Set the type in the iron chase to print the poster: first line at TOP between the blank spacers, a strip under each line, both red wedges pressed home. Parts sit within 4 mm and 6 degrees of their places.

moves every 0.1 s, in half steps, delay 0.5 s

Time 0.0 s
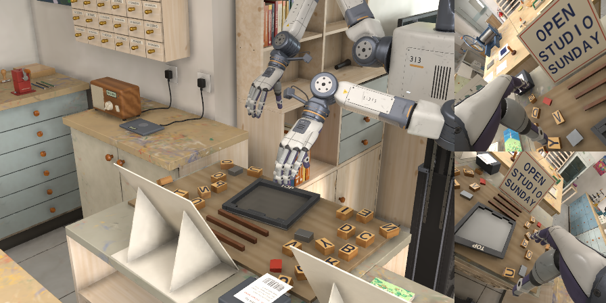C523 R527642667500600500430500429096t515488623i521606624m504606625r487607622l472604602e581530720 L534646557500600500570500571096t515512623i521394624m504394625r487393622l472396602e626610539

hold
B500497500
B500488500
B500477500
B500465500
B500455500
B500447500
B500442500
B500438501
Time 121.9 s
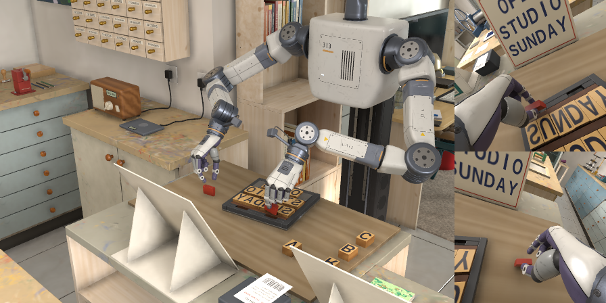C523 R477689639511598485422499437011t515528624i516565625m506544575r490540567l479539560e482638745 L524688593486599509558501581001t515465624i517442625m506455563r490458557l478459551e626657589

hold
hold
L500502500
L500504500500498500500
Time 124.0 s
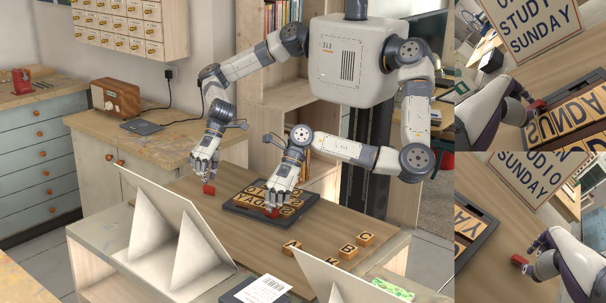C523 R477689639500600500443500418011t515528624i516565625m506544575r490540567l479539560e481636742 L524692593497600498555503584002t517465624i517442625m506455563r490457556l478458551e618657591

hold
L499502499501500501500
L500500500
hold
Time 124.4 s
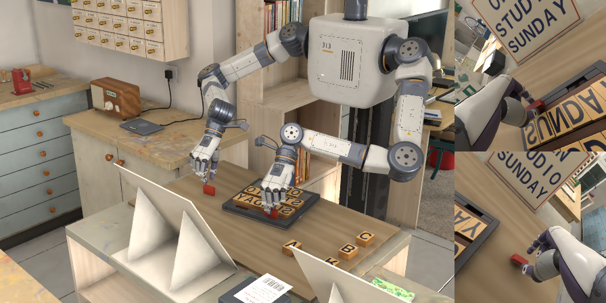C523 R477689639500600500443500418011t515528624i516565625m506544575r490540567l479539560e481636742 L524694593501600495555503584001t517465624i517442625m506455563r490457556l478458551e617657591

hold
L500498500t501489497i501510497
Lt500498500i500502500
L499496499t500502500i500498500
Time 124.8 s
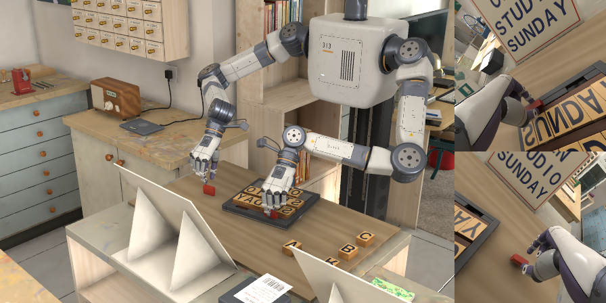C523 R477689639500600500443500418011t515528624i516565625m506544575r490540567l479539560e481636742 L524695593499600497555503584001t517465624i517442625m506455563r490457556l478458551e618658592

Lt500504500i500497500
L499496499i500497499
L499496499
L500486500m500500502r500501502l500501501
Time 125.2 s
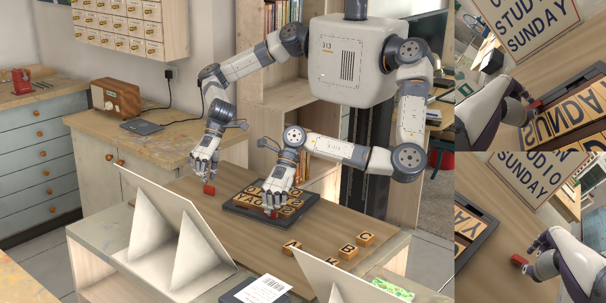C523 R477689639500600500443500418011t515528624i516565625m506544575r490540567l479539560e481636742 L524694593499600497555503584002t517465624i517442625m506455563r490457556l478458551e618658592

L500478500t499501500i499499500m500501506r500503503l500502503
L501478501503500500500m500502507r500502507l501502506
L503486506507502496500i499499501m500502505r500500505l501501503
L508494511516504490500m500501504r500500503l500500502
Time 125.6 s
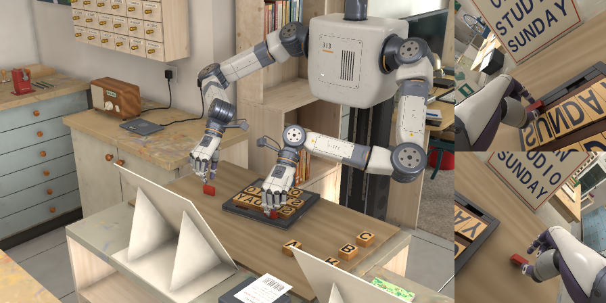C523 R477689639500600500443500418011t515528624i516565625m506544575r490540567l479539560e481636742 L524694593499600497555503584007t517469624i517438625m506455563r490457556l478458551e618657591

L508498517521504485500t499500500r500500502l500500502
L507500513517502489500m500500502r500500502
L504500507509502494500m500499502r500500502
Lr500500502l500500502
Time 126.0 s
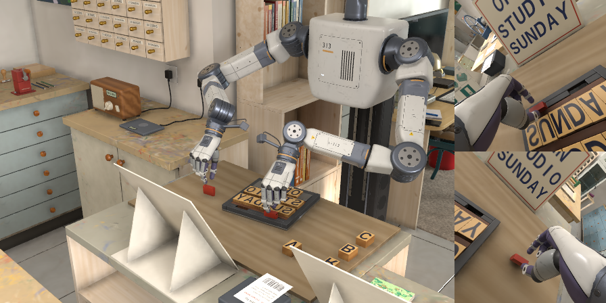C523 R477689639500600500443500418011t515528624i516565625m506544575r490540567l479539560e481636742 L524690593499600498555502584008t516470624i516437625m506457569r490459561l478460555e617657591

hold
Lm500499501r500501501
Lr500501501l501501501
hold
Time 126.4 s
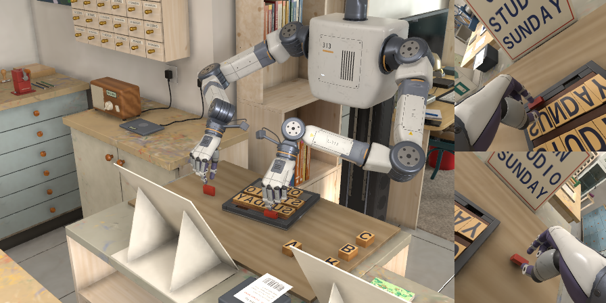C523 R477689639500600500443500418011t515528624i516565625m506544575r490540567l479539560e481636742 L526690596506599509556489582008t515470624i516436626m506458572r490459564l478460558e616656591

L499502499
L500506500
L499508501
L499510501
L500514500
L501522501i499499500
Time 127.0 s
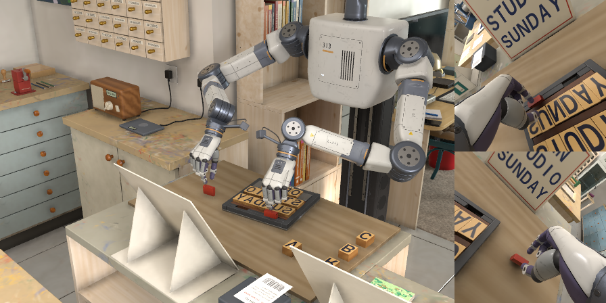C523 R477689639500600500443500418011t515528624i516565625m506544575r490540567l479539560e481636742 L526690596507599510557488582009t515470624i516436626m506456574r490460566l479461560e616656591

L501528501i499498500e506502500
L503530503
Li499495501
hold
